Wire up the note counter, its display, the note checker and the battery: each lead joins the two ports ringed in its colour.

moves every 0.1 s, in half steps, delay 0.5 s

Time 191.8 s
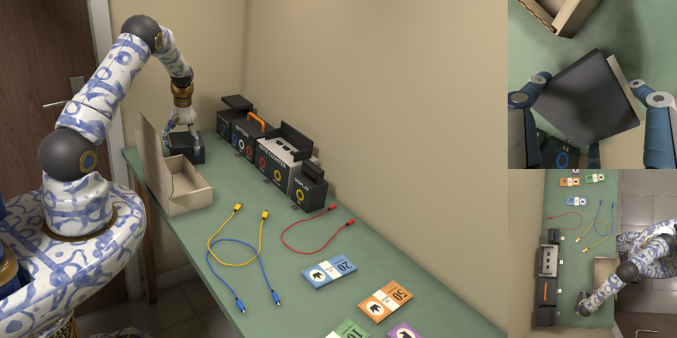C531 R452672568500600501430499571118t500426647i543526646m436541647e439563501

Rt500500501m501501502
Rt500501501i504502500
Rt500499501i507504500m504498502
Rt500498501i516508500m504497502
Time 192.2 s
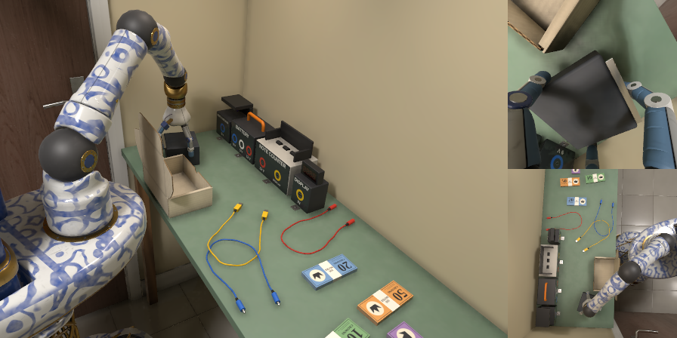C531 R446672565499600501430499571120t500423646i540526647m431540646e437560500

Ri520510500m503497502
Rt500501501i521510500m502497502
Rt500503501i514507499
Rm503496502
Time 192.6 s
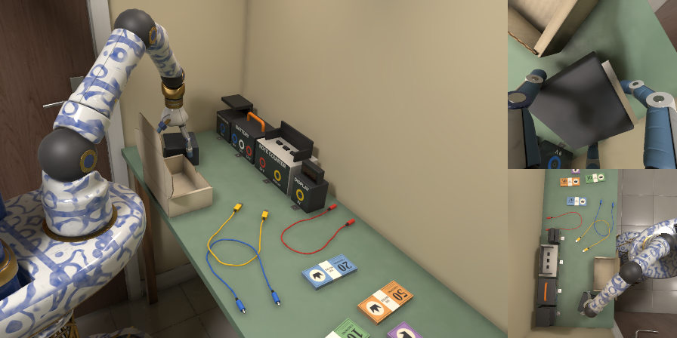C531 R445672565500600501429499571129t500419646i544527647m428543646e436560500

Rt500503501
Rm504496501
Rm504496501
hold
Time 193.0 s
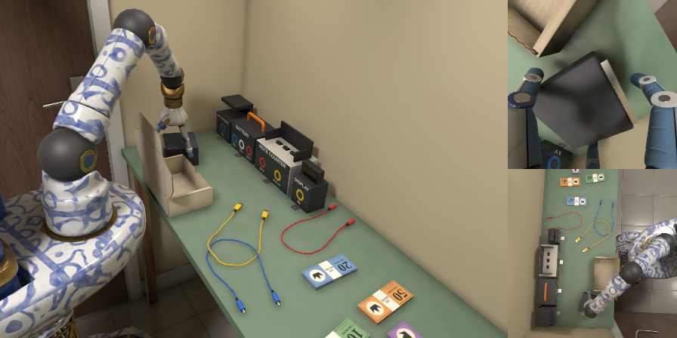C531 R445672565500600501429500571142t500416646i567539647m428543646e436560500

hold
R501478498
R501452498499502502500m502497502
R507434493499510504500
R513432484498522506500t500502500i497498500m501499500
R526440472499530509500t500508499i492496500m499501499
R534452460501536510500t500511499i489494500
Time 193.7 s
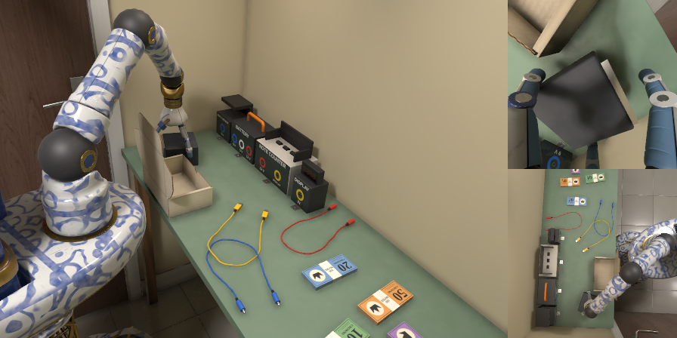C531 R445672565500600501429500570142t500418647i571541646m430541646e436560500

R542466451501538510500t500510500i490494500
R545476446501538510500t500508500i490494500m499501500
R547486443502538511500t500506500i490494500
R548492441502538511500t500505500i490494500
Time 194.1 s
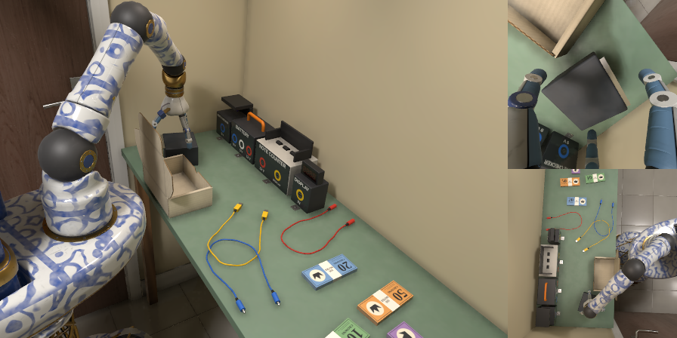C531 R446660564498600500435499576142t500419647i570540647m431539648e436554495

R550496439504538512500t500505500i490494500
R550500442505536511500t500505500i490494500
R550500439505536511500t500505500i490494500
R550500439505538511500t500505500i490494495
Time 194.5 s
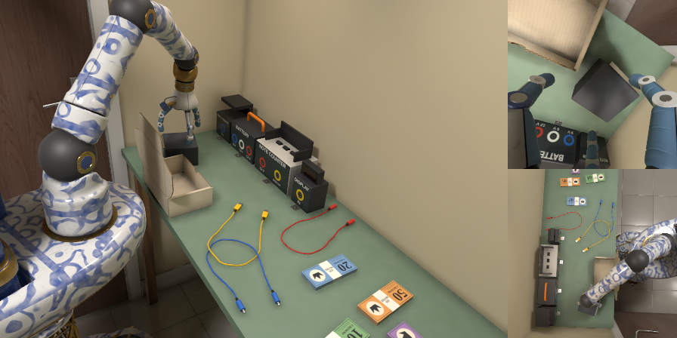C531 R454652554491600502457494590128t500432647i557533647m430540646e439547486

R550502439508538510500t500505500i490494491
R550504439508536510500t500505500i489494487
R549504436508536510500t500505500i490494490
R549506436508538510500t500505500i490494495
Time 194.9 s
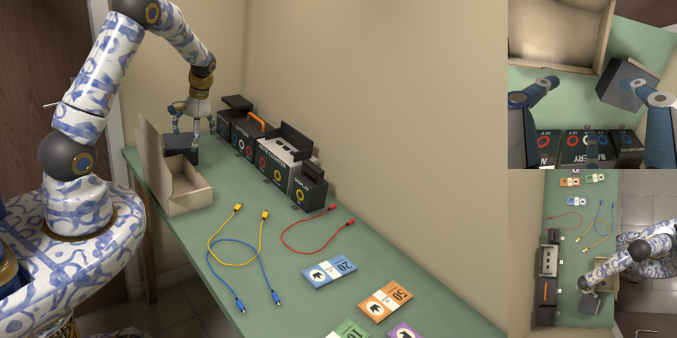C531 R466651540484598510487488598112t500440647i543525647m429541647e444542474

R551508438508538510500t500505500i491495498
R551510438508536510500t500505500i495497499
R551512438509536508500t500506500i496497500
R549512436509538508500t500509495
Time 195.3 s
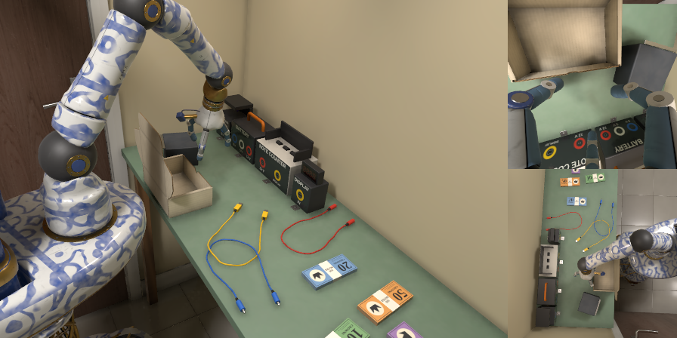C531 R475652529481596519512483598099t500445647i531518638m429541647e447540467

R549512436507538507500t500511491i498499500
R551514438508538505500t500511488
R552516439508538505500t500512491
R551518438511538505500
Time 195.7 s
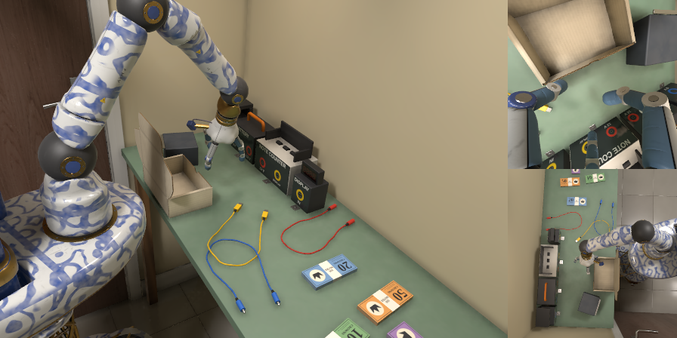C531 R487653515481593531542479588086t500452647i521512633m429541647e453539457

R551520438509538504500t500505498e524510468
R552520436509538504500e524512468
R552522439511538502500e526514464
R551524438512538500500
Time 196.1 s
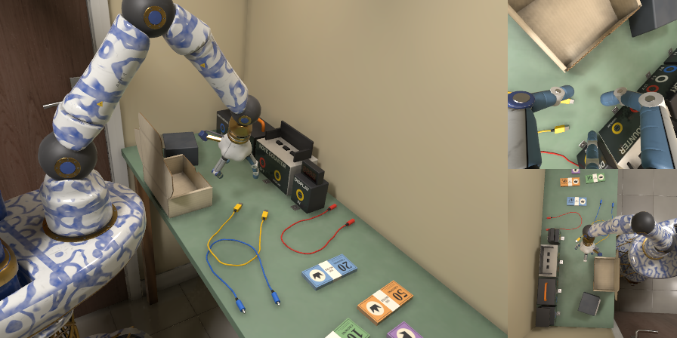C531 R496656503486590541563477574077t500464638i519511633m429541647e456539451

R547528443510536499500t500500503i496498498m506497502
R540534450508532498500t500502504i487492491m524486506
R530542465506522499500t500492503i501500500m503498499
R520544477503514499500t500499497i504502502m502499497
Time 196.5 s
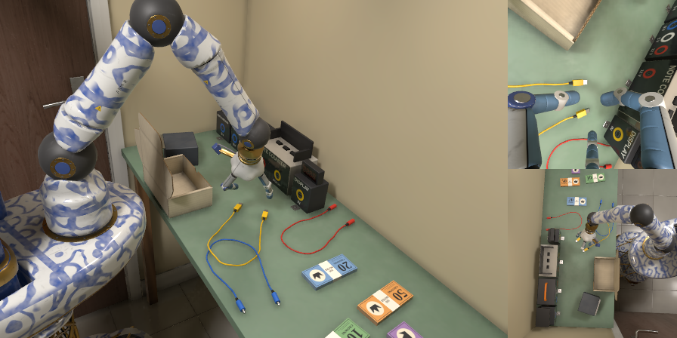C531 R508660489497586550584474549071t500472633i519511633m429541647e463542442

R509528489t500502496m500500496
R502510497i503502502m506497498
Rt500504499m509495499
Rm510494500
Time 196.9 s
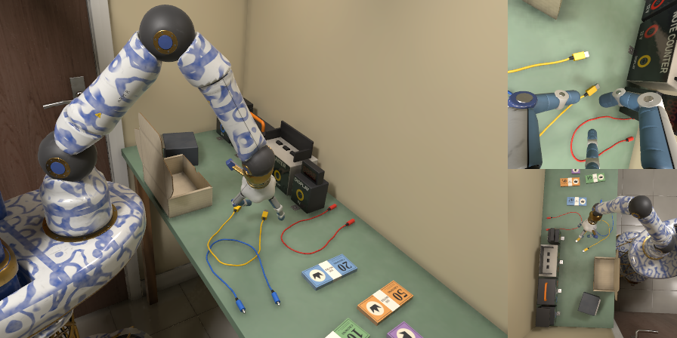C531 R518667477510583555593472525056t500473636i512507628m442534651e469547434

Rm511494500
Rm511494500
Rt500501500m510494500
Rm510494495
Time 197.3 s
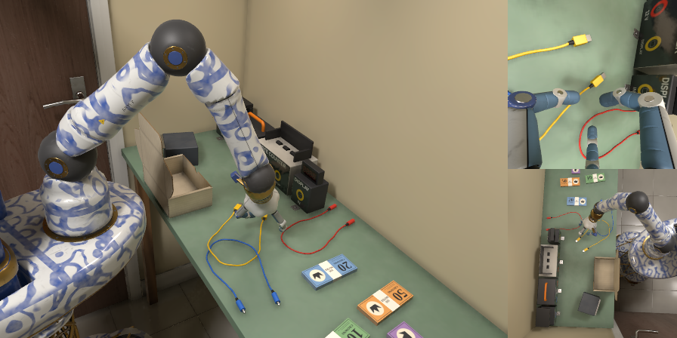C531 R520672475512582556594472521060t500473633i518510632m443533647e472550432

Rt500502500m510494491
Rm511494488
Rt500502500m511494490
Rt500503500m510494494
